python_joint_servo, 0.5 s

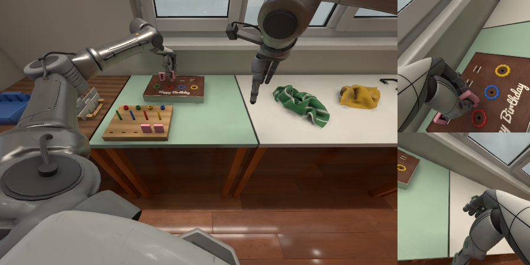R joints 106 37 -68 98 -105 93 -98, 560 54 247, 0 0 -100, 100 0 0, 104, tips 9 -10 133, 25 112 135, 7 113 135, -11 113 131. L joints 61 74 -50 81 81 -60 13, 749 500 122, -1 -1 -100, -99 16 1, 7, tips 16 -38 134, 26 -61 136, 7 -61 135, -11 -47 60. Torso joints 568. Base. Camera 127 37 485, 60 29 -74, 43 -90 0
right.servo_j([1.851, 0.649, -1.191, 1.707, -1.837, 1.618, -1.705])
right.gripper.move(0.104)
right.move_thumb(0.009, -0.010, 0.133)
right.move_index(0.025, 0.112, 0.135)
right.move_middle(0.007, 0.113, 0.135)
right.move_ring(-0.011, 0.113, 0.131)
left.servo_j([1.060, 1.285, -0.868, 1.421, 1.418, -1.052, 0.226])
left.gripper.move(0.007)
left.move_thumb(0.016, -0.038, 0.134)
left.move_index(0.026, -0.061, 0.136)
left.move_middle(0.007, -0.061, 0.135)
left.move_ring(-0.011, -0.047, 0.060)
torso.move(0.568)
base.move(0.000, 0.000, 0.000)

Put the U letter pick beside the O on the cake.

right.servo_j([1.851, 0.649, -1.190, 1.708, -1.837, 1.618, -1.704])
left.servo_j([1.151, 1.116, -0.960, 1.259, 1.118, -1.116, 0.650])
left.gripper.move(0.000)
left.move_thumb(0.012, -0.054, 0.129)
left.move_index(0.024, -0.052, 0.132)
left.move_middle(0.006, -0.053, 0.132)
